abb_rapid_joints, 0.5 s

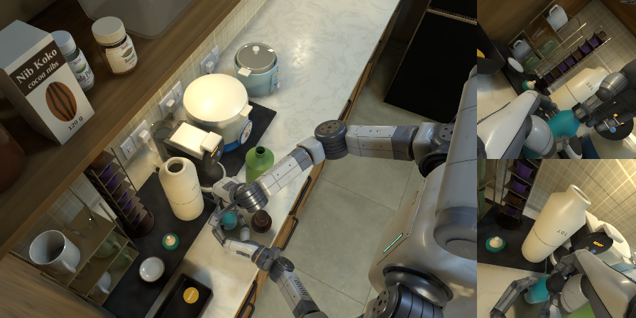R joints 61 4 -81 76 24 -91 93, 505 27 146, -1 1 -100, 92 -39 -1, 27, tips 12 26 124, 22 68 125, 4 69 126, -13 63 121, -27 64 109. L joints 8 13 -48 63 68 42 48, 494 35 93, 71 -70 1, -70 -71 0, 41, tips 16 -19 124, 21 -75 126, 4 -75 126, -12 -74 121, -28 -69 109. Torso joints 751. Camera 237 386 1087, 28 -46 -84, -87 -49 -2
T_ROB_R: MoveAbsJ [60.9,4.4,-80.5,76.4,23.8,-90.8,92.9], vmax, fine, tool0;
T_ROB_R: g_MoveTo 27.4;
T_ROB_R: Set_thumb [11.9,26.3,123.6];
T_ROB_R: Set_index [21.9,68.3,125.5];
T_ROB_R: Set_middle [3.9,69.0,125.6];
T_ROB_R: Set_ring [-12.5,62.5,121.1];
T_ROB_R: Set_little [-27.3,64.2,109.4];
T_ROB_L: MoveAbsJ [8.2,12.9,-48.2,63.4,67.6,42.4,48.0], vmax, fine, tool0;
T_ROB_L: g_MoveTo 40.8;
T_ROB_L: Set_thumb [16.2,-18.8,124.4];
T_ROB_L: Set_index [20.7,-74.6,125.6];
T_ROB_L: Set_middle [4.1,-74.6,125.6];
T_ROB_L: Set_ring [-12.4,-73.7,121.3];
T_ROB_L: Set_little [-27.6,-69.2,109.1];
Set_torso [751.5];

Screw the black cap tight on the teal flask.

T_ROB_R: MoveAbsJ [65.3,-6.0,-83.9,59.7,31.2,-99.1,111.8], vmax, fine, tool0;
T_ROB_R: g_MoveTo 11.6;
T_ROB_R: Set_thumb [22.9,60.4,109.5];
T_ROB_R: Set_index [20.2,46.8,118.3];
T_ROB_R: Set_middle [4.0,55.2,120.7];
T_ROB_R: Set_ring [-12.5,62.4,121.1];
T_ROB_R: Set_little [-27.2,64.2,109.4];
T_ROB_L: MoveAbsJ [8.3,12.7,-48.4,62.9,67.3,42.7,48.1], vmax, fine, tool0;
T_ROB_L: g_MoveTo 25.8;
T_ROB_L: Set_thumb [15.2,-55.8,112.4];
T_ROB_L: Set_index [20.3,-51.6,119.6];
T_ROB_L: Set_middle [4.7,-61.6,122.1];
T_ROB_L: Set_ring [-12.0,-69.6,120.4];
T_ROB_L: Set_little [-27.5,-69.0,109.1];
Set_torso [752.3];
